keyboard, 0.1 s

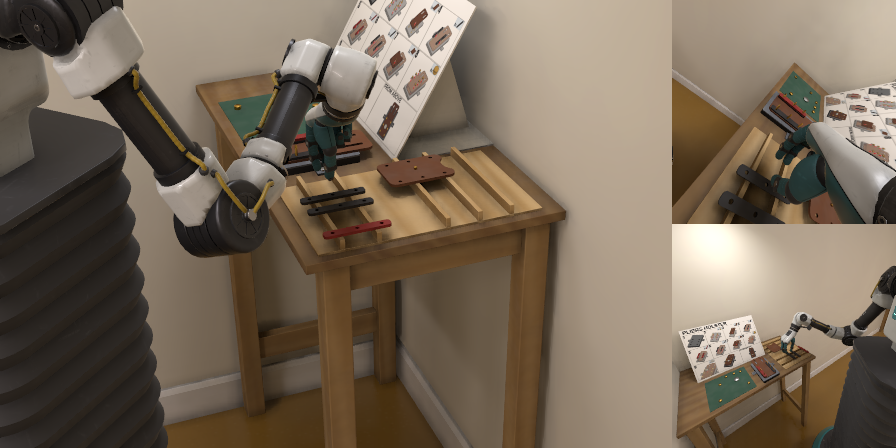R -47 786 1562, 1 100 1, -32 -1 95, 21, tips 15 28 124, 23 65 126, 6 65 126, -10 40 66, -21 39 59. Base. Camera 851, -2 50 87, 100 4 0

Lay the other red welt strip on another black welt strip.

> d8 s21
